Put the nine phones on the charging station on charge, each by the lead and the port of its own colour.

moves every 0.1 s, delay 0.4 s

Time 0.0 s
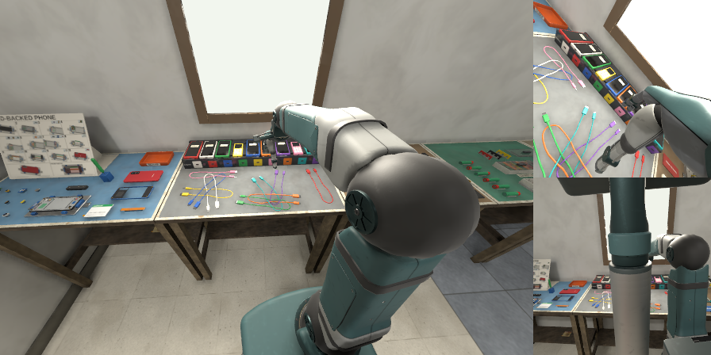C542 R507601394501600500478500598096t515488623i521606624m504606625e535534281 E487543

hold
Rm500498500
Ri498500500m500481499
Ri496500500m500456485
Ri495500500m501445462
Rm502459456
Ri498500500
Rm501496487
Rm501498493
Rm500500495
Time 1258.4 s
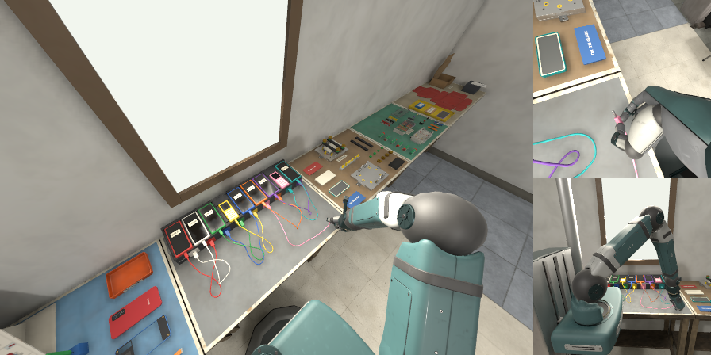C550 R578698348451572549581558496000t518536606i518556608m506545562e569566284 E552550

R498501499514491490500
R498501499514491489500t500505497i501495497
R498502499514492489500t500505498i501496497
R499501499514492488500
R498501499514493488500t500506497i501495497
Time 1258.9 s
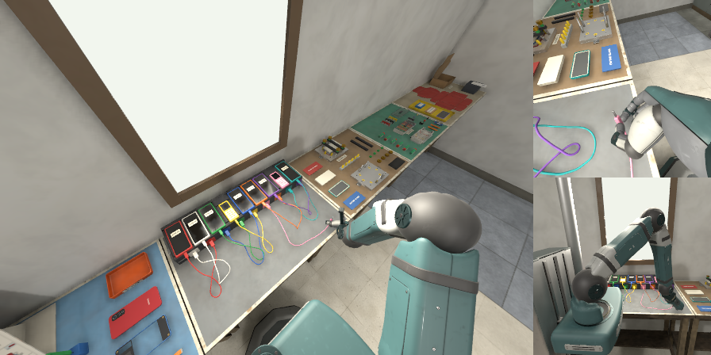C550 R577699348453568557588543521000t518536606i518556608m506545562e570569286 E552550

R498501499514493488500t500504498
R498502499512494488500t500505497
R498504500507494488500t500506497i501494497
R498507502501494490500
Rt500504498i501495498
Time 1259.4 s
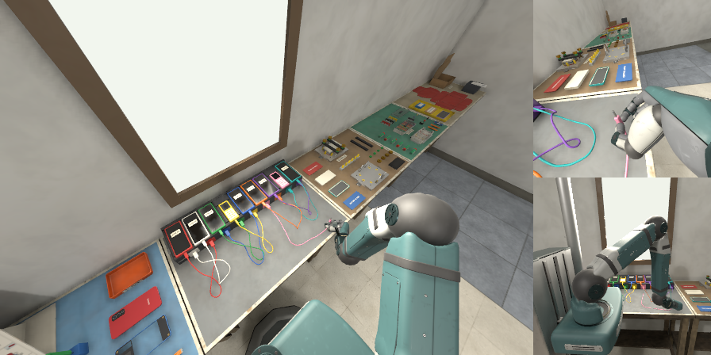C550 R577699348458562566590515542000t518537606i519557608m506545562e571578291 E552550

R499502500499499498500
R500501499
hold
hold
hold
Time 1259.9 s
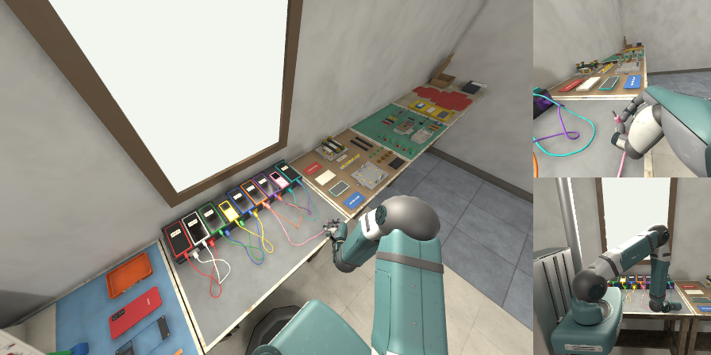C550 R576701349462564567586498550000t518536606i519556608m506545562e571582293 E552550

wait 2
R499501501494497497500
R499502502488493493500
R498502502486491491500
R498502501487490491500
R499502501487490491500
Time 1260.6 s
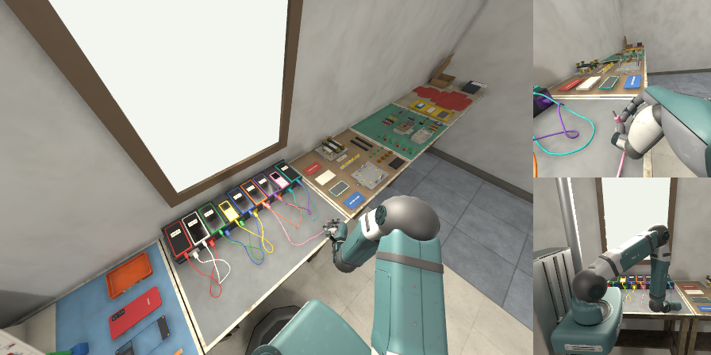C550 R576701348462565566586498551000t518536606i519556608m506545562e571581293 E552550

R499502501488489491500t500505498i501495497
R498504502490490492500t500506497i501494496
R498504503493491493500t500505498i501495497
R497506503495493495500i501494496
R496506503496495497500t500507497i501493496
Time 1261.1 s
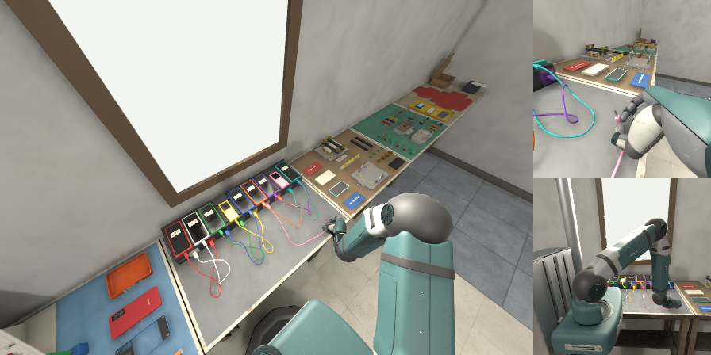C550 R575703349466585540575499566000t518537606i519556608m506545562e570574290 E552550

R496506503498497499500i501492495
R497505503i501493497
R497505503502501501500t501504498i501496498
R498504502
R499503501501501501500t501503499i500498500
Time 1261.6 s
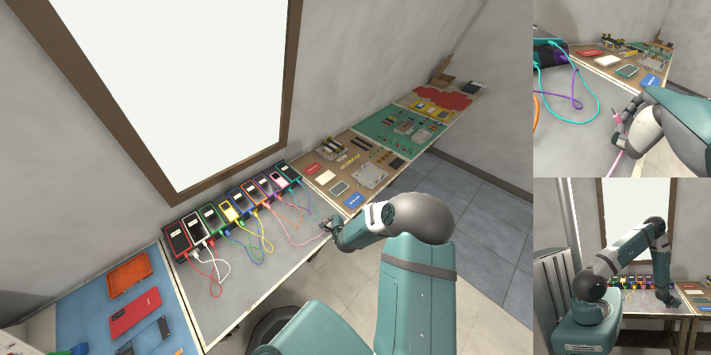C550 R574706350469591528567500574000t517537606i519556607m506545562e568574290 E552550

Rt500502500
Rt500502502i500498502m500498512
Rt500497502i500497501
Rt500492501i499509501m500499507
Rt500488502i498513500m500500502
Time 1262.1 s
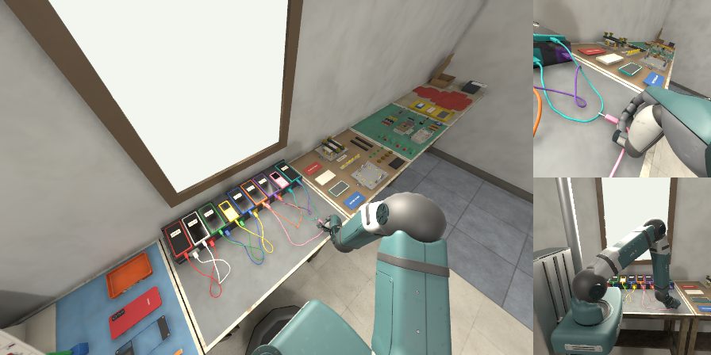C550 R573708351468590530568499574000t518541605i519552606m506545562e568576291 E552550

Rt500489502i498515501m500501501
R500500500t500493501i499506501
R500500500501501501500i500499500
R499501500504504504500
R499501500508508507500t500500499i501497499
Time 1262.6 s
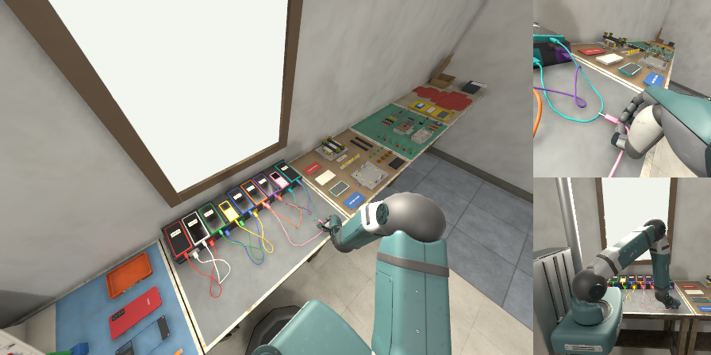C550 R573708351468590530568499574004t518533606i518561607m506543573e568576291 E552550

R499500501510510509500t501511495i502490495m500500498
R499500501511510509500t502519491i503484491m500500497
R498500501512509509500t502518492i503486492m500500497
R498500501512508509500t499493504i498508505m500500502
R498501502512507509500t499491504m500500502
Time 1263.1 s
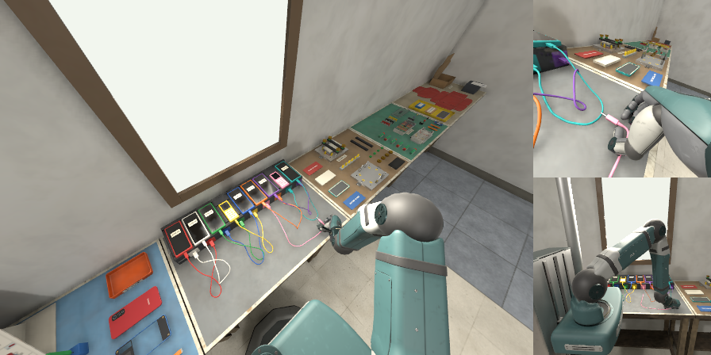C550 R573707351464584541574499567006t518531605i519560606m506544573e568579293 E552550

R498501501512506508500t499491504m500500502
R499500501508504505500m500500501
hold
hold
hold
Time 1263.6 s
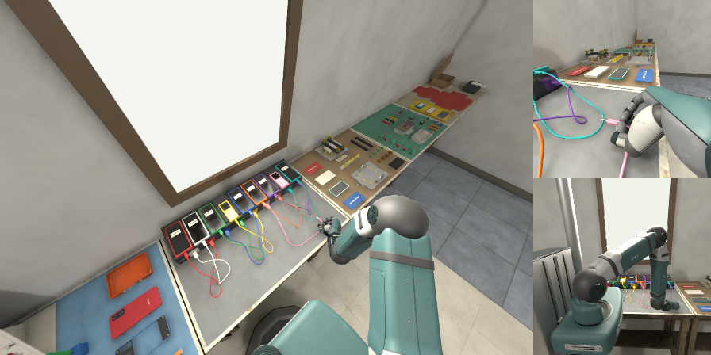C550 R571707353460569561583498556003t518534605i518560607m507544573e568587296 E552550

R499500502
R497500504501499500500
R496501506
R496501506500499500500
R497501504
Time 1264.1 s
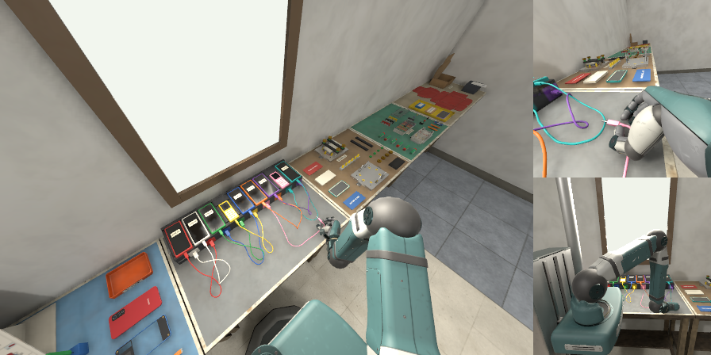C550 R571707354459564565584498554006t518532606i518562608m507544574e568588296 E552550

R497502503
Rm499500501
hold
R499502501500500500500
hold
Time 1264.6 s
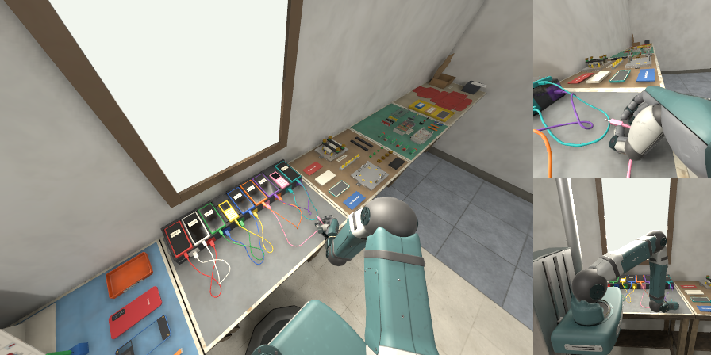C550 R570707356459564565583498555006t518532606i518562608m507544574e567589297 E552550

Rt499501500i500499500
R498502501t500505500i501495500
R498504501
R499505500i500495500
Rt499502500i500495500
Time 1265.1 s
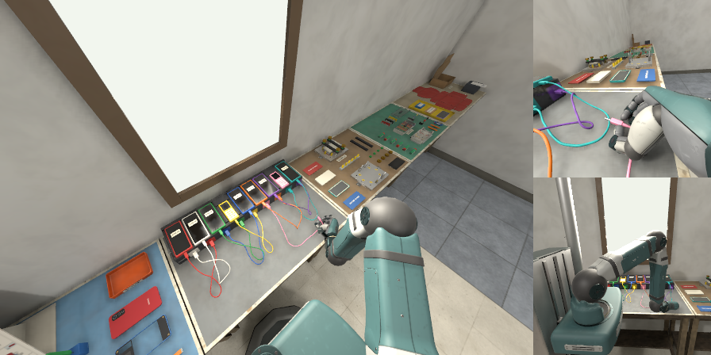C550 R570707356459564565583498556006t518532606i518562608m506543574e567589297 E552550

R499506500t499500499i500497498m501500500
Rt500506496i502491495m501500497
Rt501513493i503486492
Rt501514492i503486491m500500497
Rt501514492i503486491m500500497
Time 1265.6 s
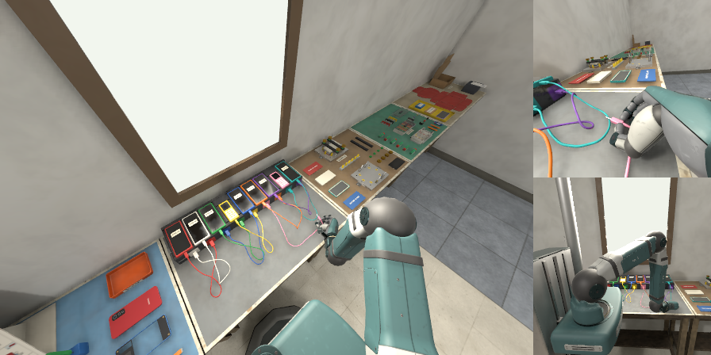C550 R570707357459564565583497556000t519535606i519557608m506543574e567590298 E552550

Rt501515492
Rm501500497
Rm501500497
R500500501500500500500
R500501500t501513493i503487492m500500497
R499501498499501502500t500511494i502488493m500500497
R499501495498501502500t500507497i502492496m500500497
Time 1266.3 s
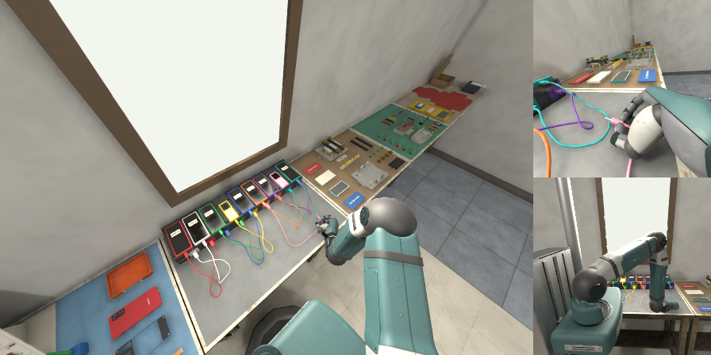C550 R570707357459564565583497556000t519536606i519556608m506545570e567590298 E552550

R502501494497500500500t500507496m500500497
R504502494497500499500t501508496i499492495m500500497
R503503495498501500500i500491494m500500497
R502503496
hold
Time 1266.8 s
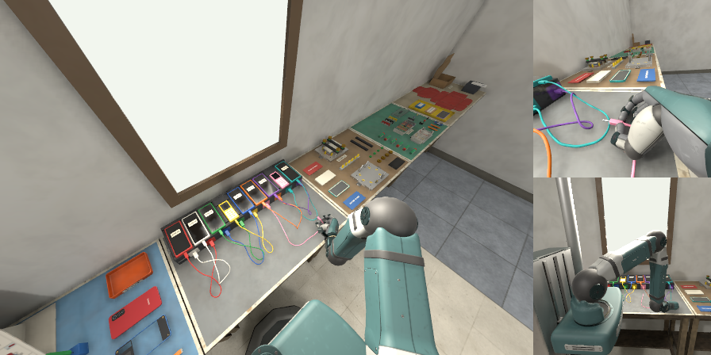C550 R570707356459565564583498556000t518536606i521555608m506545566e568588297 E552550

R501504497499500500500i502492495
hold
R500503498
R500500500500500500500
hold
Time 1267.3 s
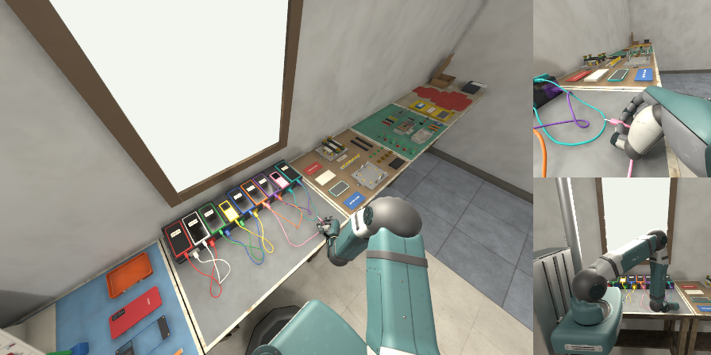C550 R571707354459566563583498555000t519536606i519555608m506545563e568588296 E552550

hold
hold
Rt500506497i500493496
Rt500502499i500497499
Rt500499500i500501500
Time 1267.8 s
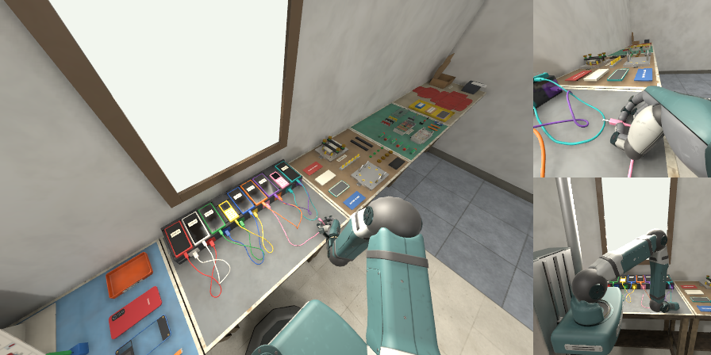C550 R571707354460567562583498556000t519536606i521555608m506545563e568587296 E552550

Rt500497501i500503500
Rt500495501i500505500
hold
Rt500496500i500502500
hold
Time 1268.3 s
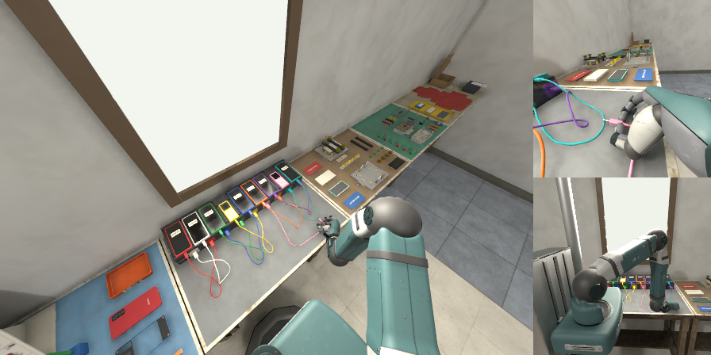C550 R571708354460567563583498555001t519535606i520557608m506545563e568587296 E552550

hold
R501500499499500500500
R502499498498500500500t499499500
R501498499498500499500
R500497501499499499500t499501500
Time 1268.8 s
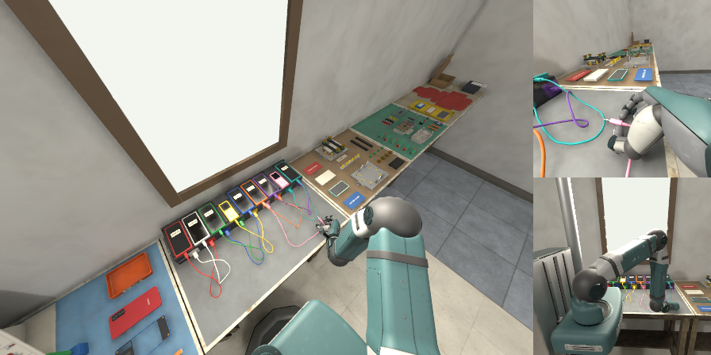C550 R571708354460567563583498555007t519530606i520560608m506545563e568587296 E552550

R498498503t500502500i500502500m500499502
R497499504i499502500m500499506
R498500503t499501501i498502500m500498507
R499500501500500500500m500499507
R500500500m500500506
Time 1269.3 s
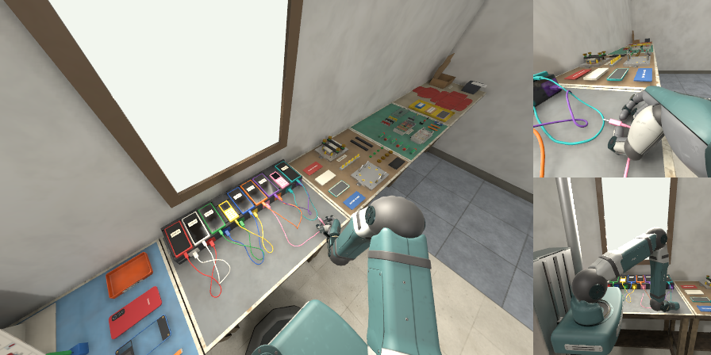C550 R571707354460569560583499556007t518531606i520561608m506544563e568586296 E552550

Rm500501504
R500500500499500499500
R500499500495497496500
R501498499490494493500
R500498501490492492500
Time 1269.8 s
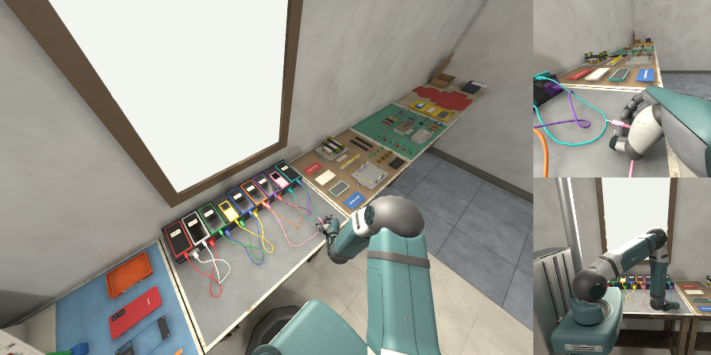C550 R571707355459569560583499557006t517532607i518563608m506543573e568586296 E552550

R498499503491492492500
R498501504494494494500
R498502504496496496500
R498503502
R499504500
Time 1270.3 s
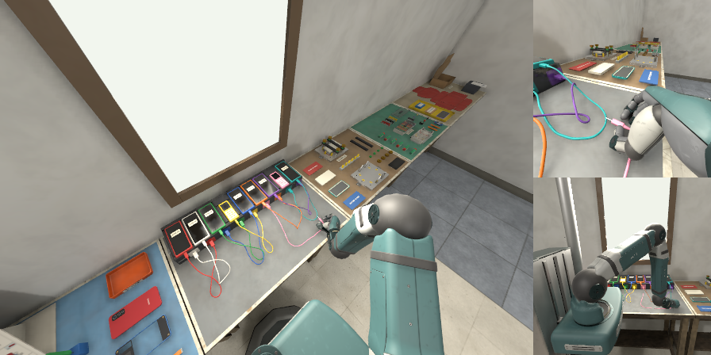C550 R570707355462581545575499566007t517532607i518563608m506544574e567581294 E552550

R500505500500500500500
Ri499500500
Rt500499501
hold
Ri499500500
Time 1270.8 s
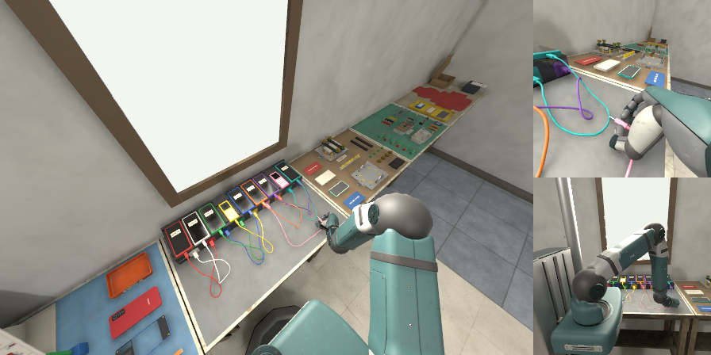C550 R570708356463583542574498568006t518532606i519563608m506544574e567580294 E552550

Rt499503501i500495500
Rt499504501
R500505499t500504501
R500506500i500495500
Ri501495500
Rt499499500i500498500
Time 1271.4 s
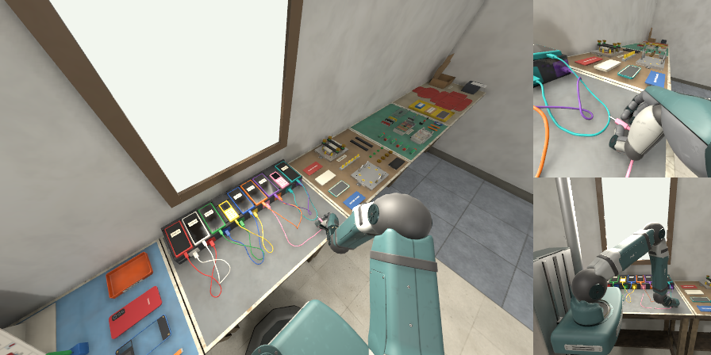C550 R570708356463583542574498568005t518533606i518561608m506544574e567580294 E552550

Rt499501498i501498498
Rt499505497i501495497m500500497
Rt499509496i501492496
Rt499508497i501493497m500500497
Rt499508497i501492497m500500497
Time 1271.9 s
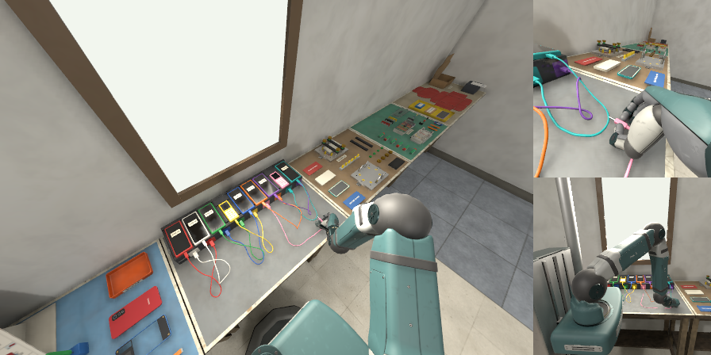C550 R570708356463583542574498568001t519534606i519557607m506544574e567581294 E552550

Rt500508497m500500497
Rm500500497
R500500500t500509496m500500497
R500500499502502502500
R500500498505504504500i502491496m500500497
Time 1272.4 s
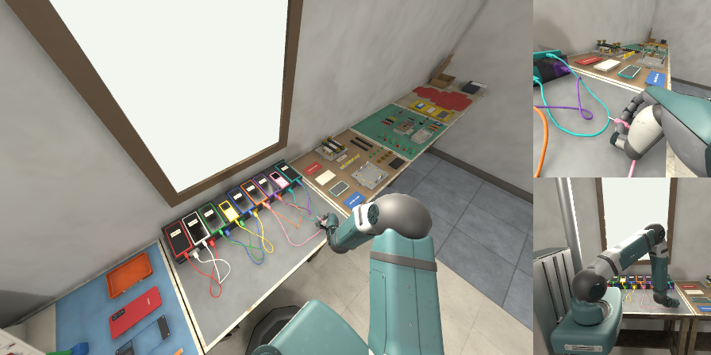C550 R570708356463583542574498568000t519536605i519556607m506544569e567581294 E552550

R500501497508507507500t500506498i501493497m500500497
R500501497511509510500t500507497i501493496
R501501498513509510500t501506497i501494496m500501498
R501501498514508510500t501507497i501493496
R501503499510505507500t501508496i501492495
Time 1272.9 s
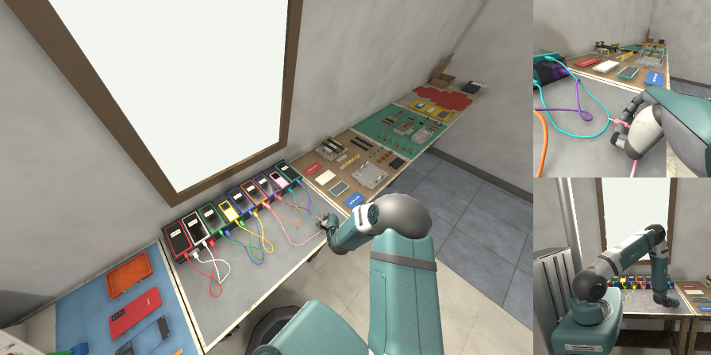C550 R570708355462580547576498565000t518536605i519556608m506544565e567582294 E552550

R500504499505503504500t501509496i502491495
R500504499
hold
hold
R499504500t502513493i502487492
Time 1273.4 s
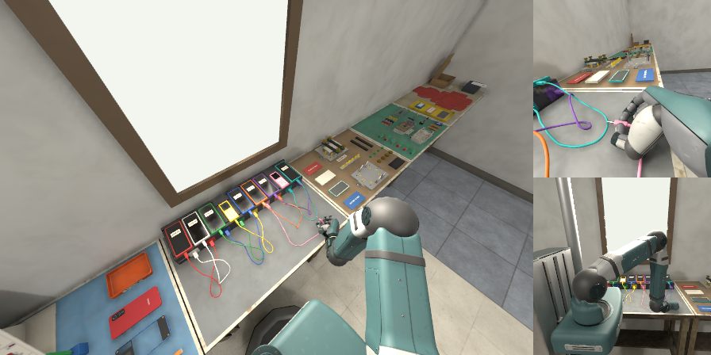C550 R570707356459563566584498554000t518536606i519556608m506545563e568590297 E552550

R499505500t502516491i503485489
Rt502517491i503484489
Rt502517490
hold
hold
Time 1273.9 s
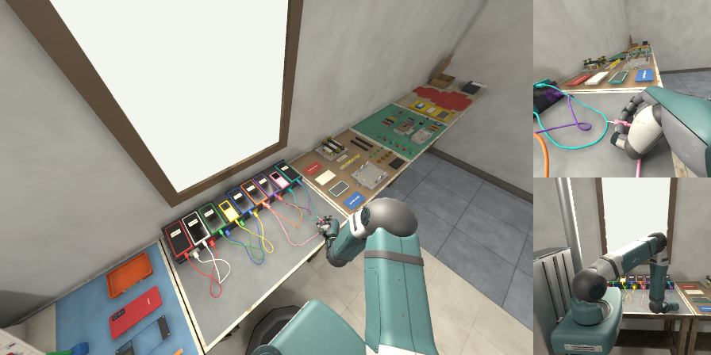C550 R571707356459562567584498554000t518536606i519556608m506544562e568590298 E552550

R499497500497502505500
R498493500493504508500t502516491i503485490
R496487502492504510500
R494483503492504509500t501512495i502488493
R490478507495501506500t501507497i501492495m500501499
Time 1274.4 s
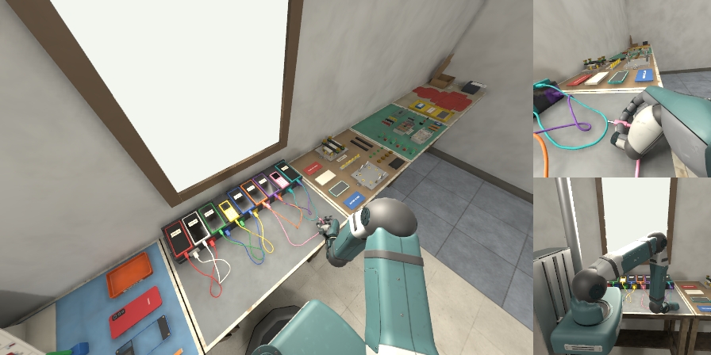C550 R571707355458562566585500553000t518536606i519556608m506545562e568589297 E552550

R485474512497498502500t501506498i500493496
R481474515499495500500
R479476517499495499500t501506497m500500501
R477484520500494500500
R475492523500494500500
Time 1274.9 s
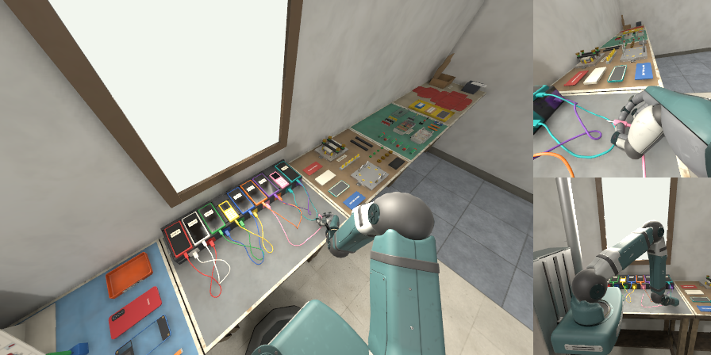C550 R565696359452564560585516550000t519536607i519556608m506546562e564576292 E552550

R473498523500494500500t501507496
R473500524500494500500t501506497
R474501524500495500500
R474501524500495500500
R477501521500496500500
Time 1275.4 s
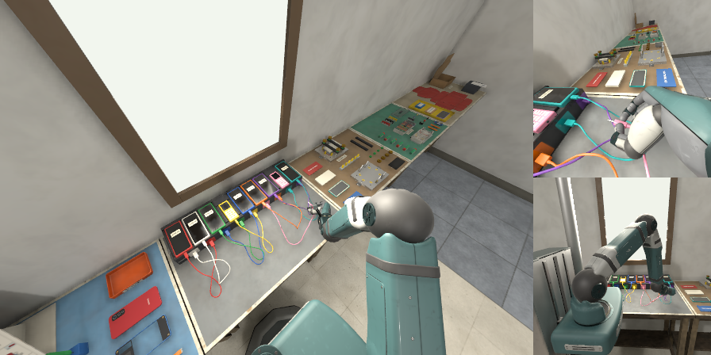C550 R554691369447565555580516558000t519536607i519556608m506545563e557572290 E552550

R481501519501497500500
R484502517500497500500
R485502516500497500500
R486502516
R487503514500498500500
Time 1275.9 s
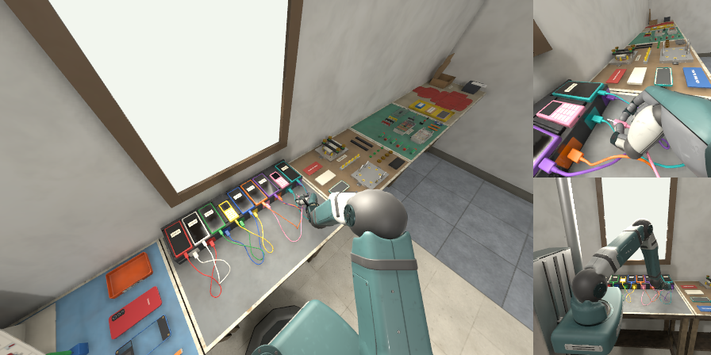C550 R541691381443564551575516564000t519536607i519556608m506545563e551577293 E552550

R492501509
hold
hold
hold
hold
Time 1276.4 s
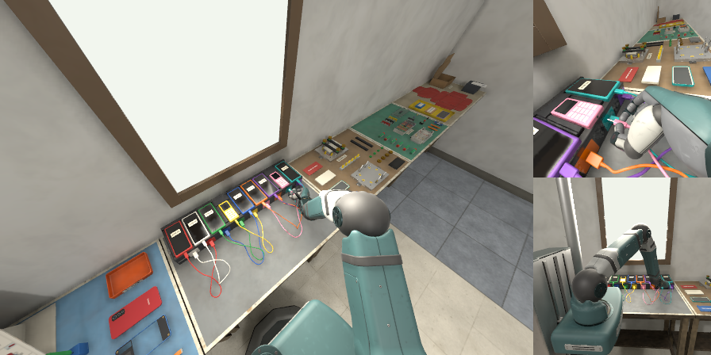C550 R535693388441565548573516567000t519536607i519556608m506545563e548581295 E552550

hold
hold
R500500500
hold
hold
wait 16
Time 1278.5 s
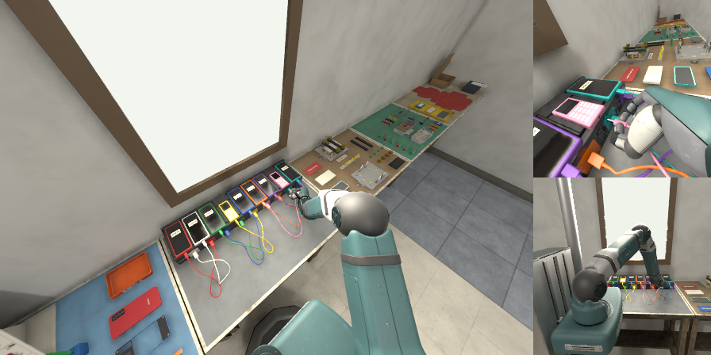C550 R535692388441565548573516567000t519536607i519556608m506545563e548581295 E552550

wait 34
R498499503499499499500
R496498505497498498500
R495497506496497497500
R496497506496498498500
hold
R499499501499499499500
hold
hold
hold
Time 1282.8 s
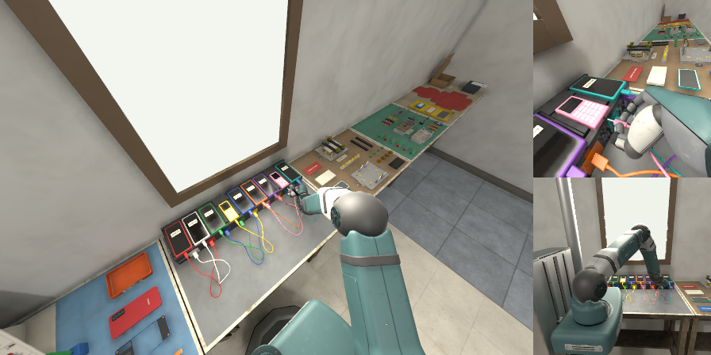C550 R533692390442569543571517568000t519536607i519556608m506545563e548581295 E552550

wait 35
R499500501
R498501503
R498501503
R499499502
R499498501
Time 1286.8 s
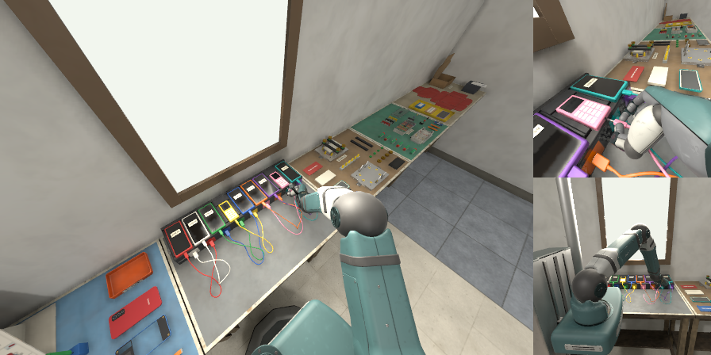C550 R533692390442570542570517569000t519536607i519556608m506545563e547581295 E552550

R499498501500500500500
R499500501
R499500501i502492495
hold
hold
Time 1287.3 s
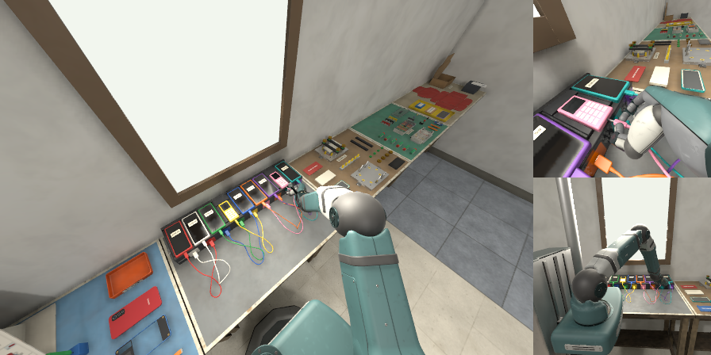C550 R532692391442570542570517569000t519536607i519556608m506545563e547581295 E552550

hold
hold
hold
hold
R500500500
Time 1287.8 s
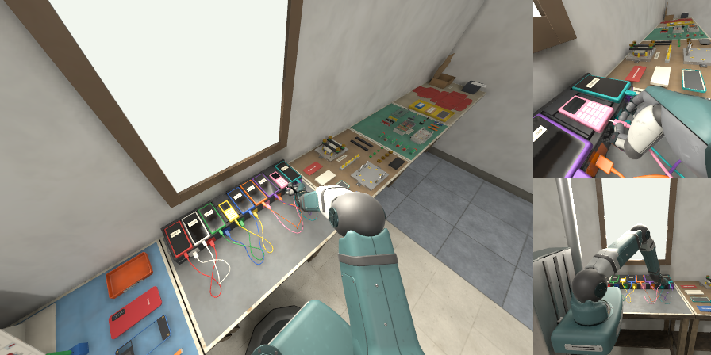C550 R532692392442570542570518569000t519536607i520555608m506546563e547582295 E552550

R499500501t501509496i501491494
R498500502i501490494
R498499502
R498499502500499500500t501511495i501489493
R498499502t501513493i502487492
Rt502515492i502485490
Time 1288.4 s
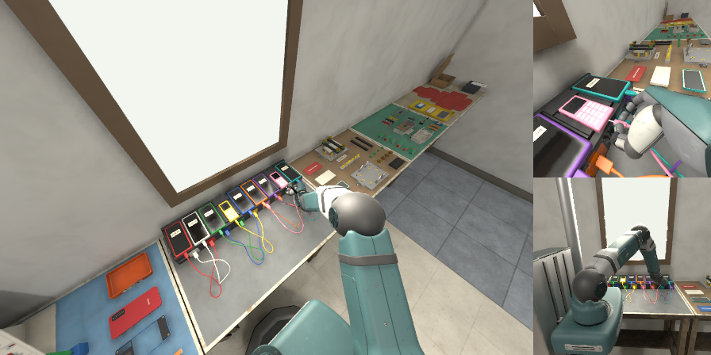C550 R532692392441569542570518569000t519536607i520555608m506546563e547582296 E552550

Rt503516490i500483487
Rt504518489i503482486
R500501501500500500500i504483488
Ri504482487
Rt504522485i505479484
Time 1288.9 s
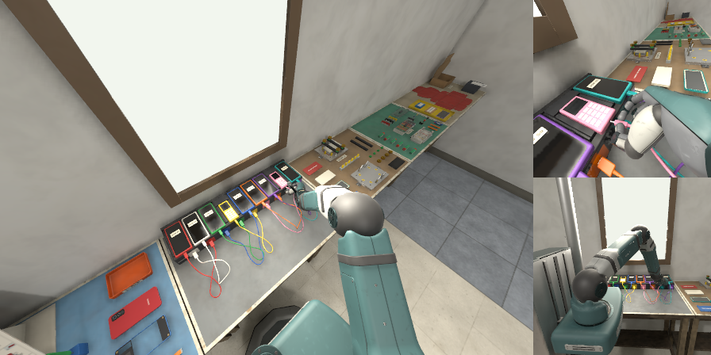C550 R531691393441570541570518569000t518536607i519556608m506546563e547582296 E552550

R499500502t504521486i505480485
R498499503t503518489i504483488m500500499
R497499503500499500500t503514493i503487492m500500498
R497500503t502514492i503486491m500500499
R497500504t503517490i504484489
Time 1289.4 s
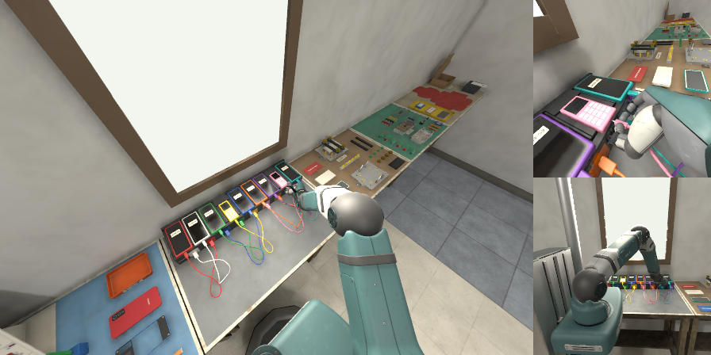C550 R531692393441570541570518569000t519536607i519556608m506546563e547582296 E552550

Rt503519488i504482487m500500501
Rt504521486i505481485
Rt504523485i505479484
hold
hold
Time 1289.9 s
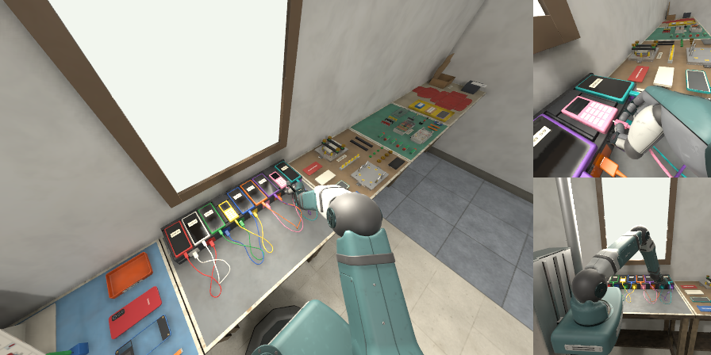C550 R530692394441570541569518570000t519536607i519556608m506546562e546583296 E552550

R497500504t504525483i506478482
R497500505t504525482i506477482
R496500505
R496500505501499500500
hold
R497500504
hold
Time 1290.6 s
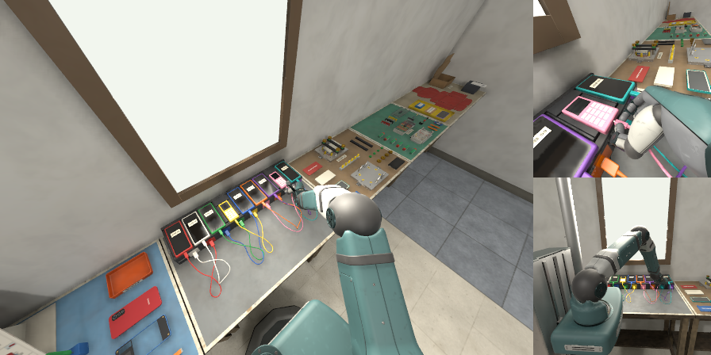C550 R530692394441570541569518570000t519536607i519556608m506546562e546583297 E552550

hold
hold
hold
hold
hold
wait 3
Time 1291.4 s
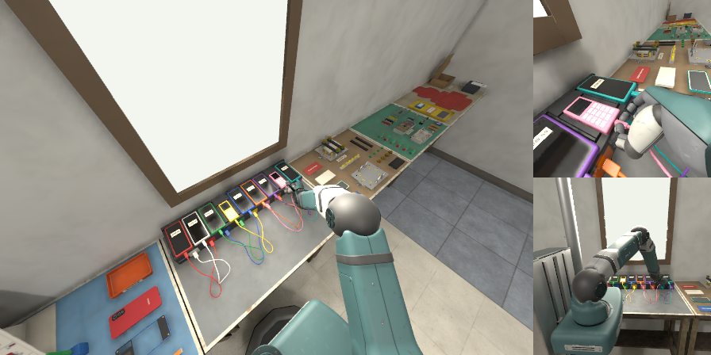C550 R530692395441569541569517570000t519536607i519555608m506546562e546583297 E552550

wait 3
R499500501t505526481
R500500500499500500500t503521486i504481487
R501500500t501508496i501493496
Rt500499500i500501500
Rt500496500i500503500
Rt500494501i500505500
Rt499491501i499509500m500499505
Rt499496500m500499506
Rt499499499i499504500m500500506
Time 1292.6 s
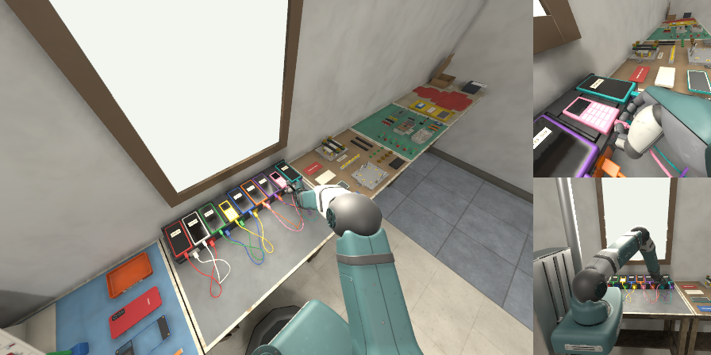C550 R530691394441570541569518570000t519535607i519556608m506546562e546583296 E552550

Rm500500506
Rm500499505
Rm500499504
Rm500499503
Rm500500502
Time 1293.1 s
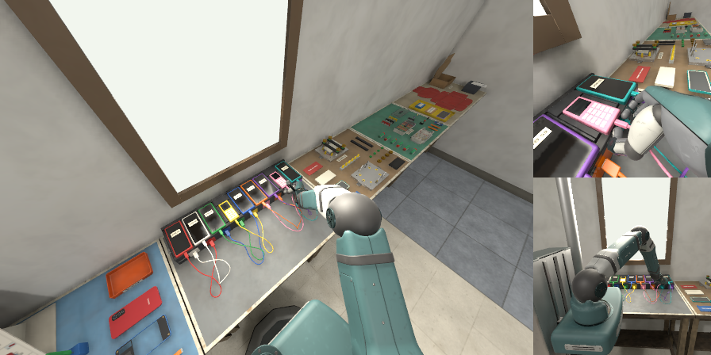C550 R530692394441570541569518570011t518529607i518565608m506545568e546583296 E552550

R500500499501499499500t500499500i500501500
R502498497507498498500
R504495495512497496500
R507492491511495493500
R509488488506494490500
R512482482500494489500
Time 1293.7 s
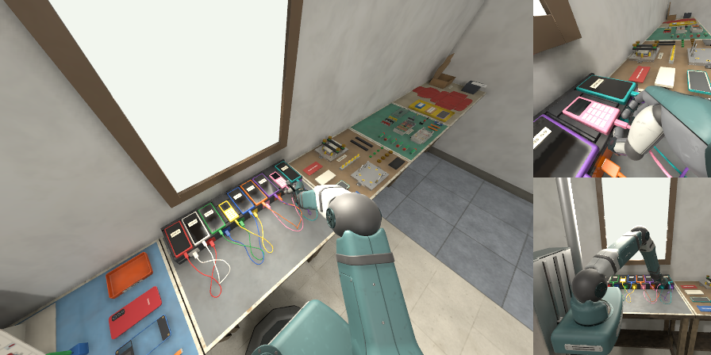C550 R530691394442569543569514571011t518529607i517566608m506544574e546583296 E552550

R513477476495495489500t499494500i499505500
R512479475492494489500t498487502i498513501
R509483477491492488500t498487502
R507489480491491488500
R505491482491490488500
